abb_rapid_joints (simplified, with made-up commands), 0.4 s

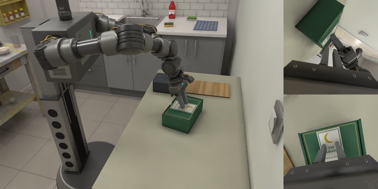R joints 105 10 -125 82 -61 -1 4, 652 -163 88, 32 -13 -94, -36 -93 0, 30. L joints 73 22 -97 78 -6 21 -2, 617 -63 116, 13 -96 -26, 35 -20 92, 13. Torso joints 751. Base. Camera 614 -1100 734, -15 83 -53, 99 15 -5
T_ROB_R: MoveAbsJ [105.2,9.7,-125.4,82.1,-60.7,-1.0,3.6], v10, fine, tool0;
T_ROB_R: g_MoveTo 30.3;
T_ROB_L: MoveAbsJ [73.1,22.0,-96.7,78.4,-5.7,21.4,-1.7], v10, fine, tool0;
T_ROB_L: g_MoveTo 13.3;
Set_torso [750.5];
Set_base [0.0,0.0,0.0];

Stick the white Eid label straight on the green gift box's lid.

T_ROB_R: MoveAbsJ [104.1,10.7,-122.0,83.2,-63.7,-2.9,3.5], v40, fine, tool0;
T_ROB_L: MoveAbsJ [79.0,21.2,-100.7,60.8,-10.2,53.1,-5.6], v200, fine, tool0;
Set_base [0.1,0.0,0.0];
